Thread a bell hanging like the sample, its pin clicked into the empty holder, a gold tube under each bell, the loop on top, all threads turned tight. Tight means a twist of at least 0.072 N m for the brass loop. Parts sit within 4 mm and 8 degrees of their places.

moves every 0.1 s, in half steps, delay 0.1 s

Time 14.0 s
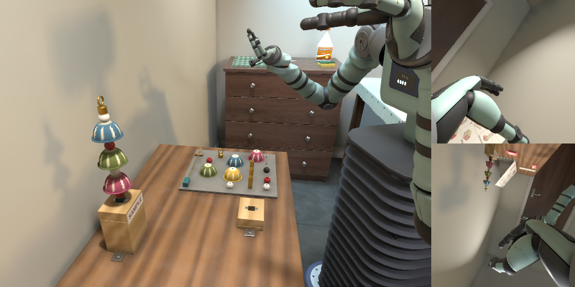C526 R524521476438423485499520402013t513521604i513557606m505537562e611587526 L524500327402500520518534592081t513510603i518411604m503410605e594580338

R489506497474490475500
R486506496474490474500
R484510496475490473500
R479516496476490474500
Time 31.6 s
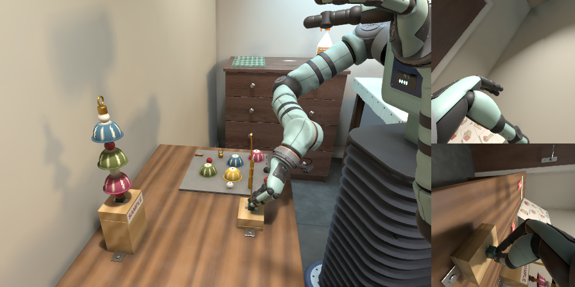C526 R521605385434575510483498401000t508532604i514543605m505538553e556564477 L525499326402499520518534592081t513510603i518411604m503410605e594579338

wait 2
R499510503
R501498502499500498500t504508498i502491497
R501494502t501503499i500497499
R503492501500500500500t499500500i500501500
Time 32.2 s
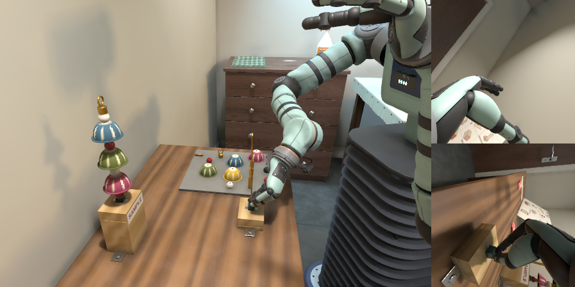C526 R520605385435575509483498401000t509532604i515542605m505538553e555564477 L524500326402500520518534592081t513510603i518411604m503410605e593579338

R504492502t499499500i499502501
R504492502t499499500i499503501
Rt499498499i499504500
R504492500t500495499i499509500m500500501
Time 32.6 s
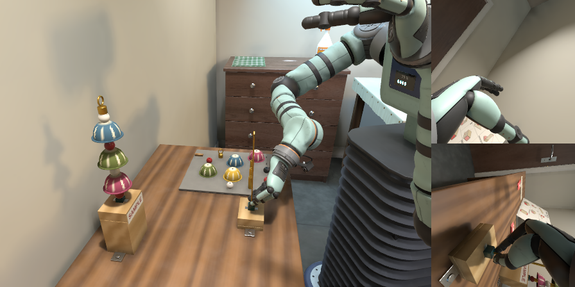C526 R521604385435575510483498401000t509530604i514544606m505538553e555564477 L525499326402499520518534592081t513510603i518411604m503410605e593579338

R515482498t502489500i499513499m500499504
R529468498t503489501i499514500m500498506
R542454501497502499500t503493501i499510500m500500504
R550446506495506499500t503498500m500500502
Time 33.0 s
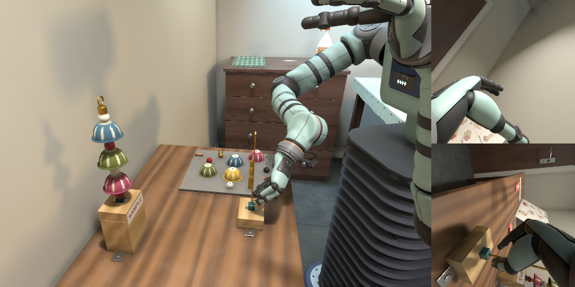C526 R525599385435575509483498401014t510520604i513557606m505537557e555564477 L524500326402499520518534592081t513510603i518411604m503410605e593579338

R537460513487512494500m500500502
R520480519479520487500i500500499m500500502
R508492526474524487500
R505496529474524487500m500500502
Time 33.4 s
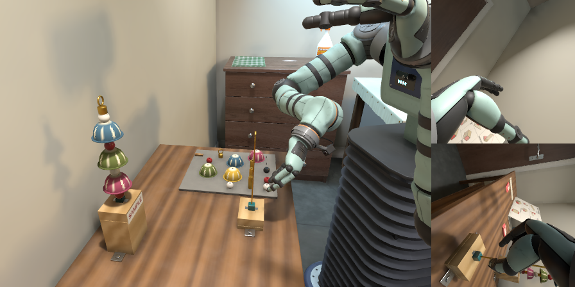C526 R531592388441581507472487405015t513520604i512559605m505537560e559569481 L525500326402499520518534592081t513510603i518411604m503410605e593579338

R505496529474524487500e521526529
R506498531474524487500m500500502
R506498531474524487500
R506496531474524487500
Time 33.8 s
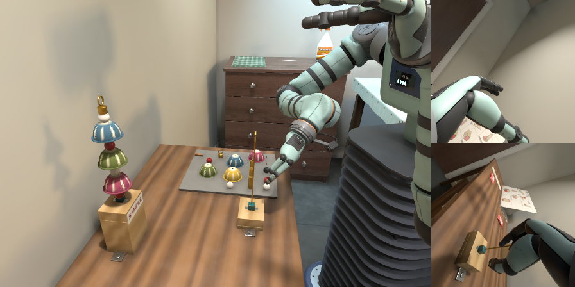C526 R532592394451587500453474416015t513520604i513559605m505537561e564576487 L525500326402499520518534592081t513510603i518411604m503410605e593579338

R506498531474524487500
R506498531474524487500
R506498531474522487500
R506498531474522487500
